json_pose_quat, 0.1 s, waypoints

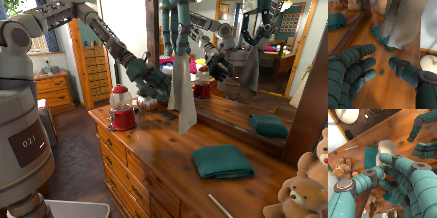R 755 171 489, 4 -13 -99, -31 94 -14, 0, tips 0 -11 231, 37 5 233, 0 16 237, -37 2 232. L 678 285 256, 71 -41 -57, -49 -87 1, 32, tips 0 31 231, 37 -29 234, 0 -29 234, -37 -29 234. Camera 748 -547 562, -7 90 -42, 100 7 -1
{"right": {"position": [0.755, 0.171, 0.489], "rotation": [0.011, -0.159, 0.985, -0.070], "gripper": 0.000, "thumb": [0.000, -0.011, 0.231], "index": [0.037, 0.005, 0.233], "middle": [0.000, 0.016, 0.237], "ring": [-0.037, 0.002, 0.232]}, "left": {"position": [0.678, 0.285, 0.256], "rotation": [0.120, 0.858, -0.224, 0.446], "gripper": 0.032, "thumb": [0.000, 0.031, 0.231], "index": [0.037, -0.029, 0.234], "middle": [0.000, -0.029, 0.234], "ring": [-0.037, -0.029, 0.234]}}

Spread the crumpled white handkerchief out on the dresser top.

{"right": {"position": [0.756, 0.171, 0.489], "rotation": [0.017, -0.214, 0.975, -0.064], "thumb": [0.000, -0.001, 0.227], "middle": [0.000, 0.004, 0.233]}, "left": {"position": [0.686, 0.282, 0.259], "rotation": [0.118, 0.858, -0.224, 0.447], "gripper": 0.024, "thumb": [0.000, 0.030, 0.231], "index": [0.037, -0.028, 0.234], "middle": [0.000, -0.028, 0.234], "ring": [-0.037, -0.028, 0.234]}}
